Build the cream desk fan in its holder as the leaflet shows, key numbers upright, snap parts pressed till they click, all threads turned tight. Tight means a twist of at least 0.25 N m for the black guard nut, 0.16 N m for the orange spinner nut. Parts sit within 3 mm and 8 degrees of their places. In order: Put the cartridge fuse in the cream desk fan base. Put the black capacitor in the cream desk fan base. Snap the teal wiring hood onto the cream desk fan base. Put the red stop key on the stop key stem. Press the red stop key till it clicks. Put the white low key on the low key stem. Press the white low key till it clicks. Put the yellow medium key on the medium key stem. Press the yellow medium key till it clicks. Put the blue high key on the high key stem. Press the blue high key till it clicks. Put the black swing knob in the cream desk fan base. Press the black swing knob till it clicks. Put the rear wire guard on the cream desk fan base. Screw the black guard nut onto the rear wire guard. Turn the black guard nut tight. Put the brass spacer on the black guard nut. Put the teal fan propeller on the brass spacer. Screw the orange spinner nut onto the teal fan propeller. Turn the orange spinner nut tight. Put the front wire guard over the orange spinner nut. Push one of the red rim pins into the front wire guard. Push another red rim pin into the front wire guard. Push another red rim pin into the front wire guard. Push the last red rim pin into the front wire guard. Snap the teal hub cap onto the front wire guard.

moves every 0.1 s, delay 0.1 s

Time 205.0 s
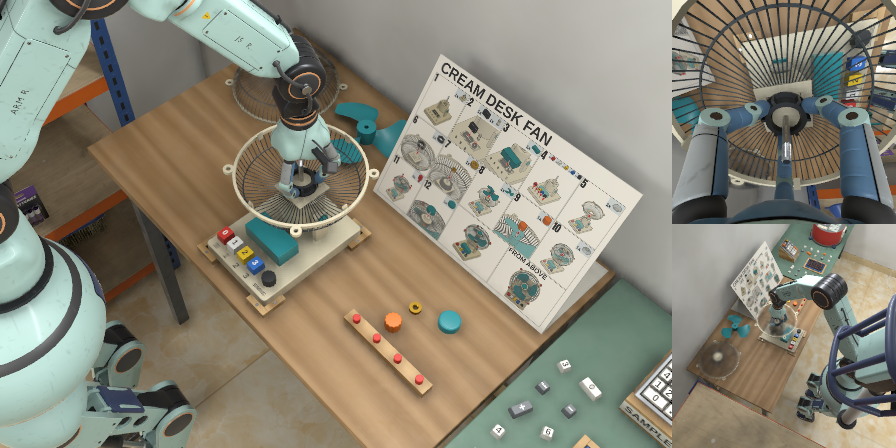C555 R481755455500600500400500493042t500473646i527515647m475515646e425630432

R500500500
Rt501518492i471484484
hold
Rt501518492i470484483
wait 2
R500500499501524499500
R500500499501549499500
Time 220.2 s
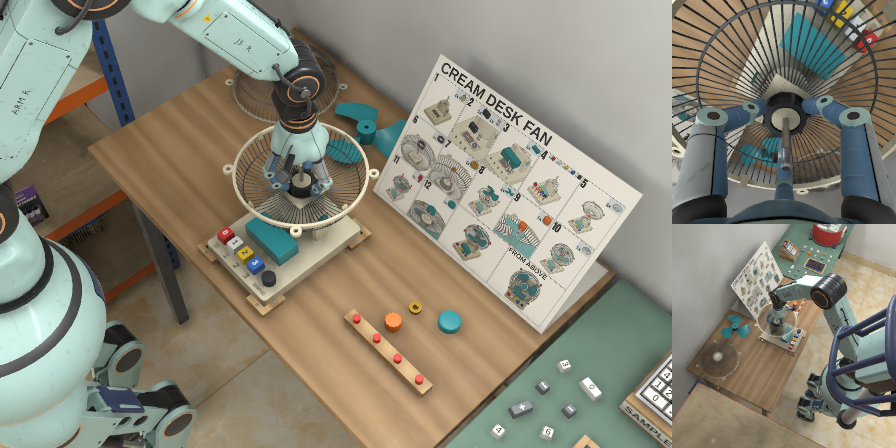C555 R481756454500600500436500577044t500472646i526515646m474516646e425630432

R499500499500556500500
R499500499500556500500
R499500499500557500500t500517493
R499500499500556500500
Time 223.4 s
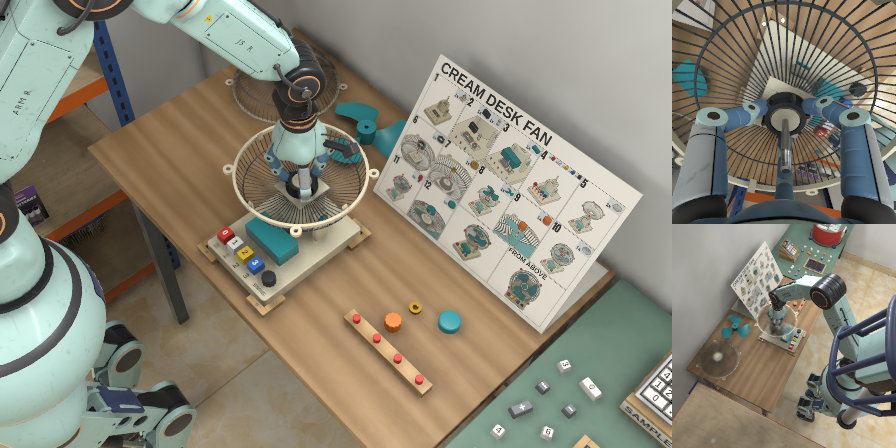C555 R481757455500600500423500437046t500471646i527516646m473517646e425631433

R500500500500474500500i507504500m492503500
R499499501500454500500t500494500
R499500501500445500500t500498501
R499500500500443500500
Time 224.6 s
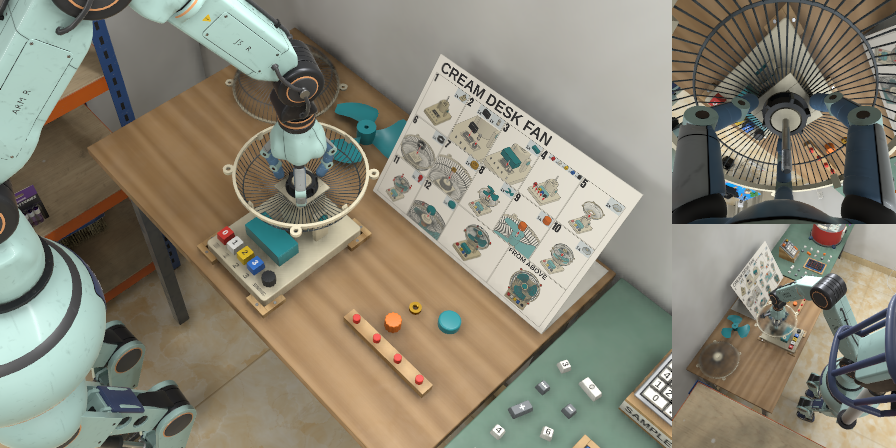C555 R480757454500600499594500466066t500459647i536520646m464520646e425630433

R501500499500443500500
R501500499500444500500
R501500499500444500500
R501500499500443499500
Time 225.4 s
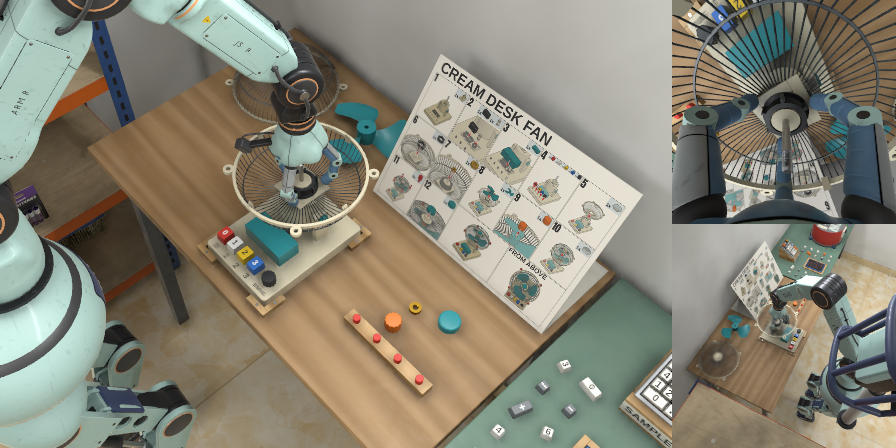C555 R481757454500600500521500598066t500459647i536520646m464520646e425630432

R500500501500443500500
R500500501500444499500
R501500501500443499500
R501500500499448500500
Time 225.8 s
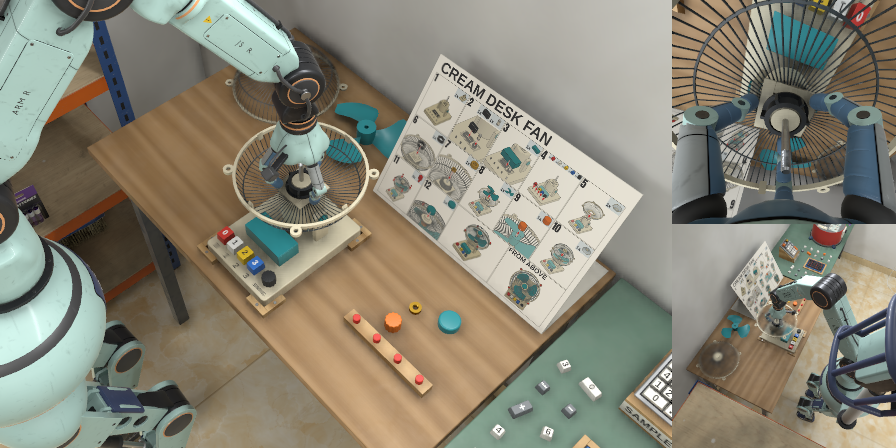C555 R481757454500600500440500580066t500459647i536520646m464520646e425630432

R500500500499468500500
R500500500500489500500
hold
R500500500
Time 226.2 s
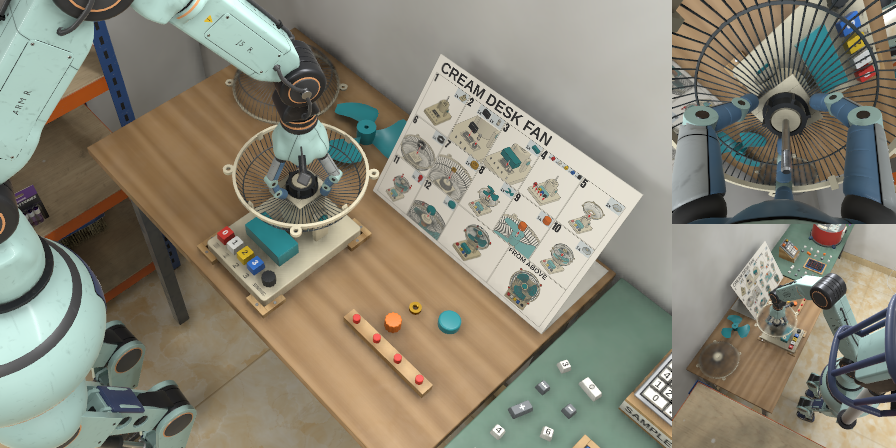C555 R481757454500600500409500541066t500459647i536520646m464520646e425631432

Rt500505500i496498500m504498500
R500500500500502500500
R500500500500504500500t500505500
R500500500500505500500t500505500i496498500m504498500
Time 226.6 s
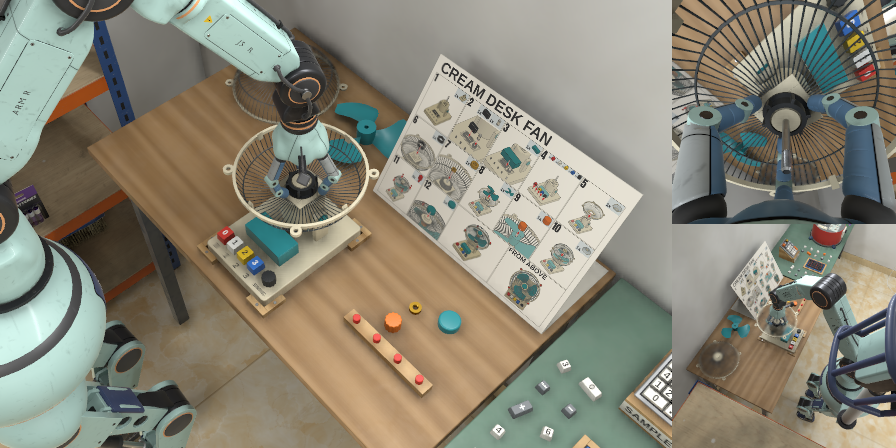C555 R481757454500600500409500542059t500463647i533519646m467519646e425631432

R500500500500505500500t500505500i496498500m504498500
R500500500500504500500t500505500m504498500
R500500500500507500500t500505500i501500500m499500500
R499500499500525500500t500504499i495497499m505496499
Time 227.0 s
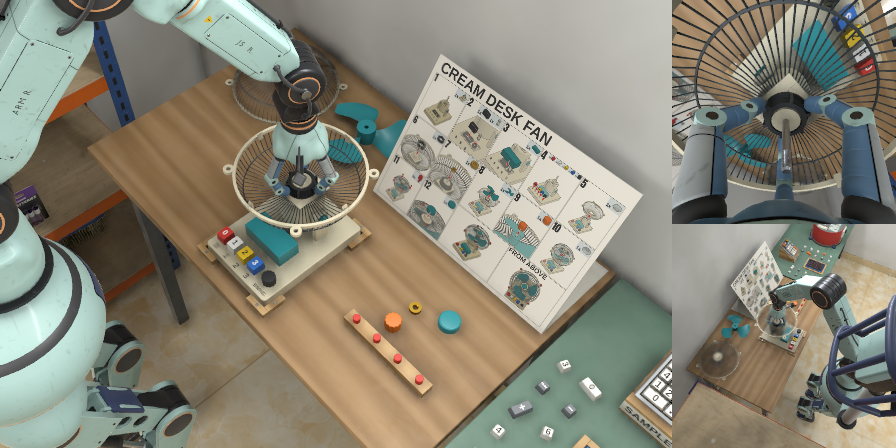C555 R481757454500600500413500549052t500469647i530517646m470518647e425631432

R499500499500543500500t500512495i484491494m516490494
R499500499500550500500t500519491i475486489m526485488
R499500499500552500500t500519492i476486488m525485488
R500500499501552500500m521486489
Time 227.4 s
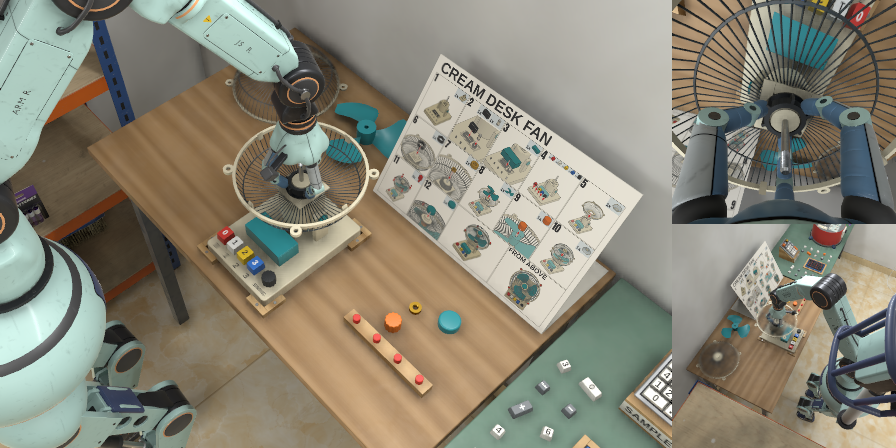C555 R481757454500600500458500591042t500473645i526515645m475516645e425631432

R499500499501552500500m522485489
R499500500500552500500
R499500500500552500500
R499500500500552500500
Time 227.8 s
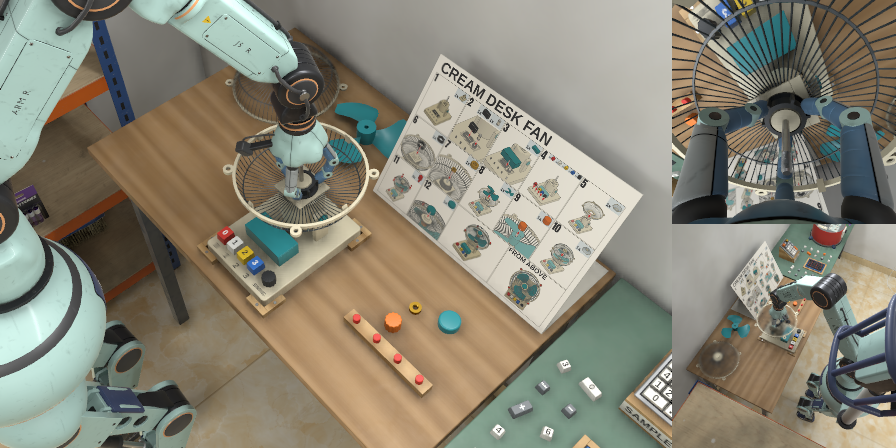C555 R480757454500600500534500594042t500474645i527515645m475517645e425630432

R499500500500552501500
R499500500500552501500
R499500500500552500500
R499500501500552500500
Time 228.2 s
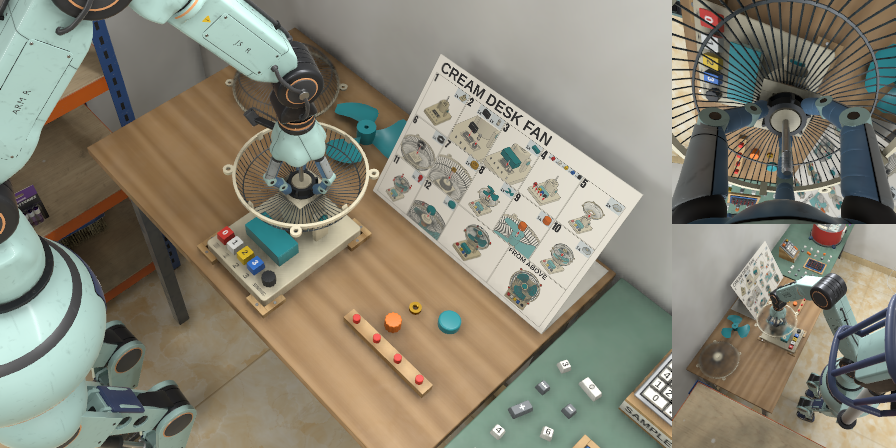C555 R480757454500600500591500541042t500474645i527515645m476517645e425630432

R500500501501549501500
R500500500501535501500
R500500500500520500500
R500500500500513500500
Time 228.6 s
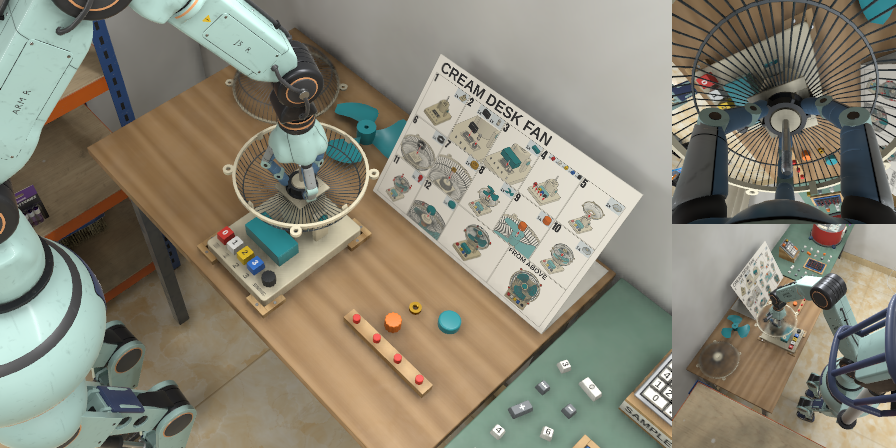C555 R480757454500600499598500482042t500473645i527515646m476516645e425630432

R500500500501512500500
R500500500501511501500
R500500500501511501500
R500500500501512500500
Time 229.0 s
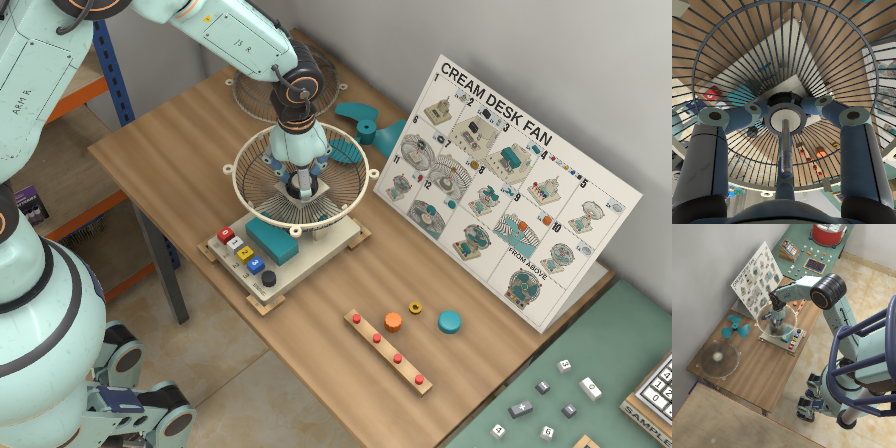C555 R480757454500600499594500465042t500473645i527514646m476516645e425631433

R499500500500511500500
R500500501500508500500i475488488m520485489
R500500501501506500500
R500500500500500500500
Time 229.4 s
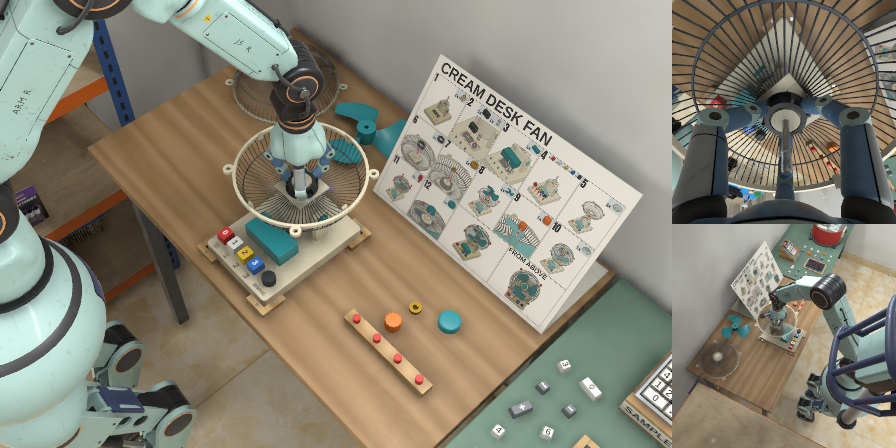C555 R480757454500600499588500453042t500473645i527514646m476517645e425631433

hold
hold
hold
hold
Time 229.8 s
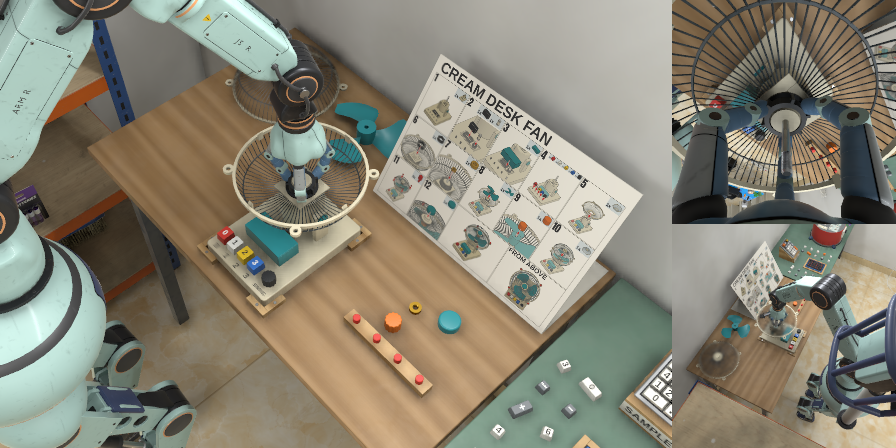C555 R480757454500600499589500454041t500473645i527515646m476516645e425631433

R500501500500504500500
R500501500500508500500t500527486i464481477m531479480
R500502500500509501500t500533480i458478468m537475472
R500503500500509501500t500534479i457478467m537475471
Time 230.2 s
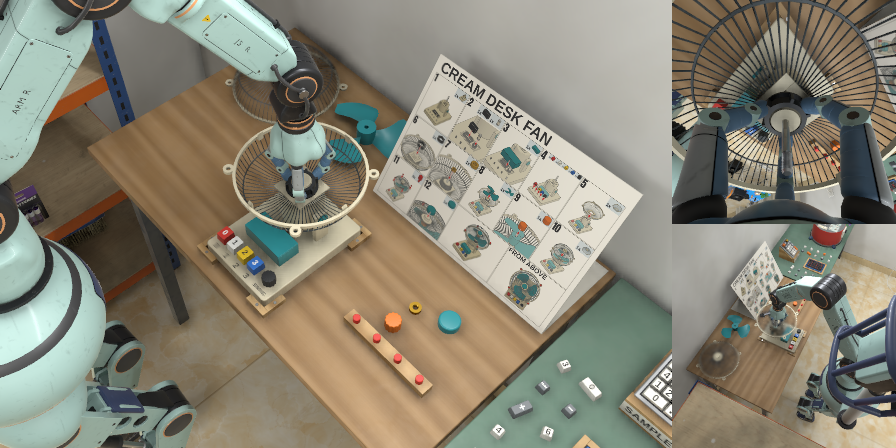C555 R480757454500600499585499447041t500474645i527514645m477516645e425630433

R500504500500510500500
R500504500499510501500i456478467m536474472
R500504500499510501500
R500504500500511501500
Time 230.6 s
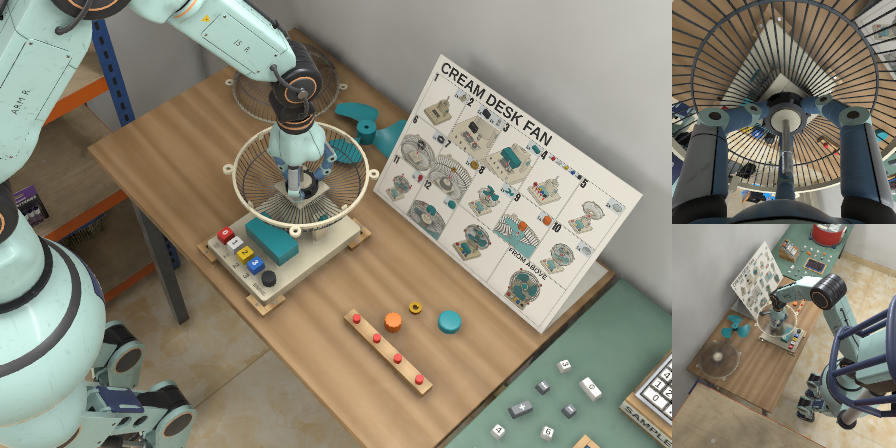C555 R480757454501600499578499437041t500474645i528514645m478517644e425631433

R500504500500511502500
R501504501500511502500
R501504501500511502500i454480466m534472473
R501504501499511502500
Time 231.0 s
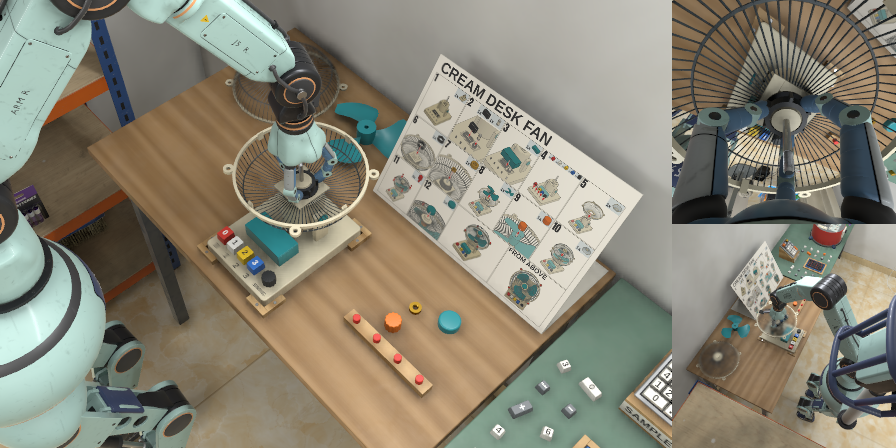C555 R480757454501600500569499427041t500474645i529513646m479518644e425630433

R501504501499509502500
R502504501500507502500i452482466m531471473
R502504501500506502500
R502504501500507502500t501533480i451482465m531469473
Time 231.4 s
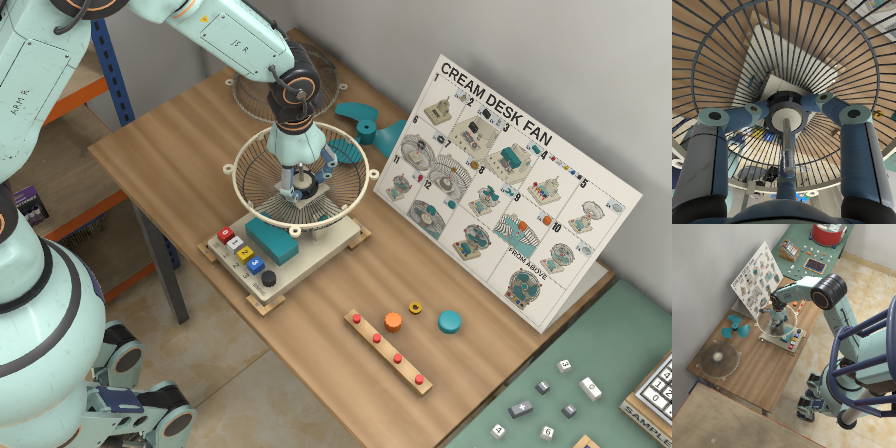C555 R480757454501600500563499422041t500474645i530512646m480518644e425630433

R502504501499507502500
R502504501499506502500
R502504501500506502500t501533480i451484465m530468473
R502504501500507502500
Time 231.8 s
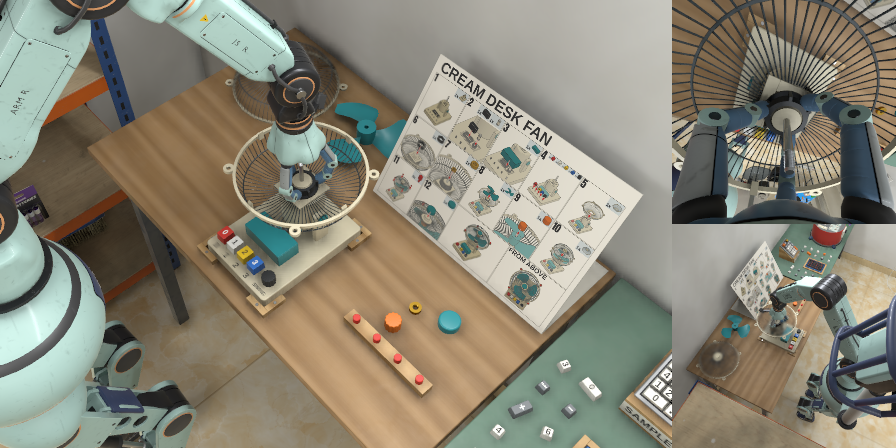C555 R480757454502600499559499419041t500474645i530512646m480518644e425630433

R502504501500507502500
R502504501500507502500t501533480i450485465m529467474
R502504501499507502500
R502504501499507502500
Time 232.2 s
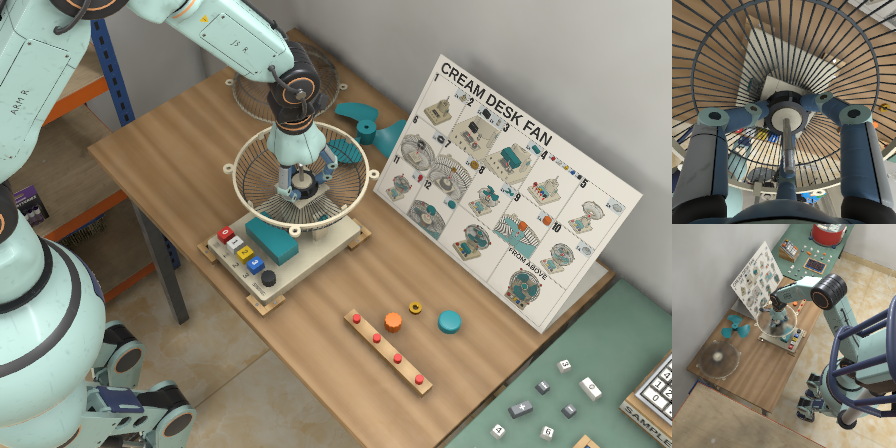C555 R480757454501600500556499417041t500474645i530512646m480518644e425630433

Rt501533480i450486465m528466473
hold
R502504501500505502500t501533480m528465473
Rt501533480i449487464
Rt501533480m527465473
Rt501533480m527464473
Rt502533480
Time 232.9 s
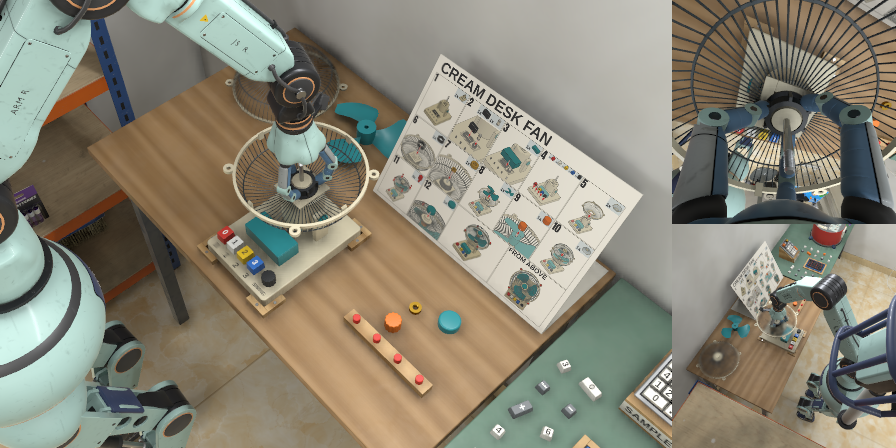C555 R480757454502600499555499416041t500474645i530512646m480518644e425630433

Rt502533480i448487463
R501501501500500500500t502533480m527463473
Rt502533480i448488464
R501501500t502533480i449487463
Rt502533480
